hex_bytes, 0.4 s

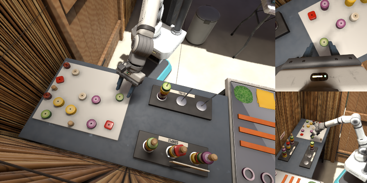R -27 589 295, -31 85 -43, -81 0 59, 52. Camera 665, 6 89 45, 100 -6 0

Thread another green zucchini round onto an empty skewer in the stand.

80586688F7E67F583287E
